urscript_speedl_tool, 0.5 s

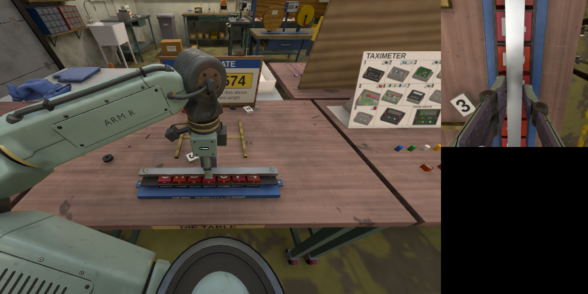R -33 338 256, 0 100 0, 1 0 -100, 22. Base. Head 0 45. Camera 420, 0 71 71, 100 0 0

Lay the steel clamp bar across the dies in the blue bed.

speedl(in_tool([0.002, 0.000, -0.007, 0.00, 0.01, 0.00]), a=5)
rq_move(232)
set_base([0.000, 0.000, 0.000])
set_head([0.00, 0.00])
